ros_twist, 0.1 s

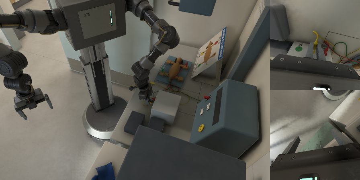R 420 -474 1129, 0 0 -100, 0 100 0, 110. L 497 130 892, 22 17 -96, -60 80 0, 12. Base. Camera 1100 -346 1873, -56 35 -75, 52 86 1

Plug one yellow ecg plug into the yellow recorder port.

right_twist: {linear: {x: 0.000, y: 0.000, z: 0.000}, angular: {x: 0.00, y: 0.00, z: 0.00}}
right_gripper: {position: 0.110}
left_twist: {linear: {x: 0.015, y: 0.001, z: -0.008}, angular: {x: 0.00, y: 0.00, z: 0.00}}
left_gripper: {position: 0.000}
cmd_vel: {linear: {x: 0.000, y: 0.000}, angular: {z: 0.00}}
